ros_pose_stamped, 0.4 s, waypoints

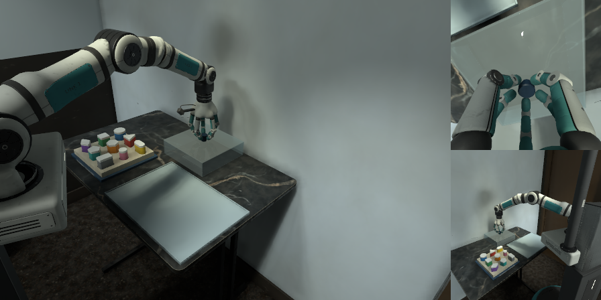R 659 399 847, 0 0 -100, 78 63 0, 37, tips 0 -27 146, 25 -8 146, 15 22 147, -16 22 146, -25 -9 147. Base. Camera 255 -662 1455, 37 77 -51, 91 -41 4
pose: {position: {x: 0.6592, y: 0.3986, z: 0.8472}, orientation: {x: 0.432, y: 0.902, z: -0.002, w: 0.000}}
gripper: {position: 0.0373}
thumb: {thumb_x: 0.0000, thumb_y: -0.0266, thumb_z: 0.1463}
index: {index_x: 0.0252, index_y: -0.0080, index_z: 0.1463}
middle: {middle_x: 0.0154, middle_y: 0.0218, middle_z: 0.1465}
ring: {ring_x: -0.0156, ring_y: 0.0216, ring_z: 0.1464}
little: {little_x: -0.0254, little_y: -0.0085, little_z: 0.1467}
base: {forward: 0.0000, left: 0.0000, turn_left: 0.000}

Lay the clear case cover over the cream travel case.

pose: {position: {x: 0.6592, y: 0.3984, z: 0.8402}, orientation: {x: 0.432, y: 0.902, z: -0.002, w: 0.001}}
gripper: {position: 0.0264}
thumb: {thumb_x: 0.0000, thumb_y: -0.0202, thumb_z: 0.1464}
index: {index_x: 0.0203, index_y: -0.0068, index_z: 0.1463}
middle: {middle_x: 0.0136, middle_y: 0.0184, middle_z: 0.1468}
ring: {ring_x: -0.0119, ring_y: 0.0167, ring_z: 0.1465}
little: {little_x: -0.0178, little_y: -0.0056, little_z: 0.1469}
